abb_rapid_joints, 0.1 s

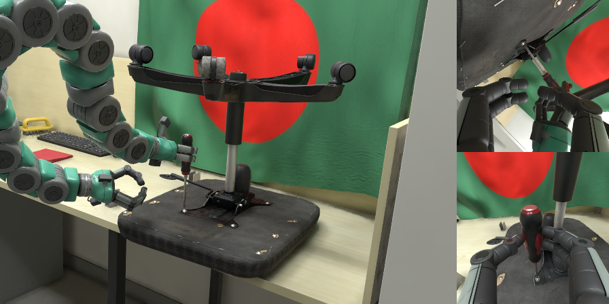R joints 7 9 6 33 -1 -18 79, 776 -331 247, 95 -16 -25, -17 -99 -1, 25, tips 0 -21 144, 12 21 146, -12 21 145. L joints -29 16 -13 30 5 -24 -113, 683 -266 156, 75 -65 -13, 57 53 63, 12, tips 0 15 129, 12 -14 130, -12 -14 130. Camera -406 -931 591, 90 36 -25, 39 -92 7
T_ROB_R: MoveAbsJ [7.4,9.2,6.5,32.9,-0.9,-18.3,79.3], vmax, fine, tool0;
T_ROB_R: g_MoveTo 25.1;
T_ROB_R: Set_thumb [0.0,-21.3,144.3];
T_ROB_R: Set_index [11.5,21.2,145.8];
T_ROB_R: Set_middle [-11.5,20.7,145.3];
T_ROB_L: MoveAbsJ [-29.5,15.8,-12.6,30.3,5.4,-24.1,-113.1], vmax, fine, tool0;
T_ROB_L: g_MoveTo 12.3;
T_ROB_L: Set_thumb [0.0,15.3,129.2];
T_ROB_L: Set_index [11.5,-14.3,130.2];
T_ROB_L: Set_middle [-11.5,-13.9,130.3];

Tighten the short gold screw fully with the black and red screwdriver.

T_ROB_R: MoveAbsJ [17.2,9.7,5.3,32.0,-29.3,-17.1,93.4], vmax, fine, tool0;
T_ROB_R: g_MoveTo 10.3;
T_ROB_R: Set_thumb [0.0,6.0,132.0];
T_ROB_R: Set_index [11.5,-2.4,135.9];
T_ROB_R: Set_middle [-11.5,-0.4,136.8];
T_ROB_L: g_MoveTo 12.4;
T_ROB_L: Set_thumb [0.0,15.4,129.2];
T_ROB_L: Set_index [11.5,-14.4,130.2];
T_ROB_L: Set_middle [-11.5,-13.9,130.2];
